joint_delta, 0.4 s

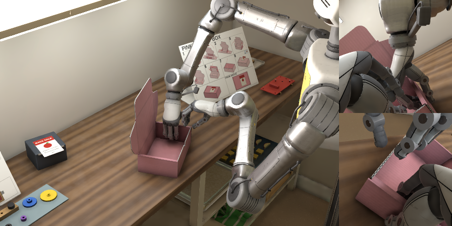R joints 101 38 -141 93 10 21 69, 591 -87 31, 0 -13 -99, -5 99 -13, 5, tips 17 40 134, 25 62 136, 7 61 133, -11 61 130. L joints 27 6 -63 119 -33 -96 60, 518 -56 120, 45 -3 -89, -89 6 -45, 15, tips 16 -35 135, 25 -66 135, 6 -67 135, -11 -67 131. Torso joints 772. Base. Camera 223 1409 1063, 22 -83 -52, -96 -26 2

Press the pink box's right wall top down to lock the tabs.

R503485504498505494509495t495515495i499493498m500496498r500500501 L498518503524506493495500t500500500i500501500m500499500r500500500 B500500500
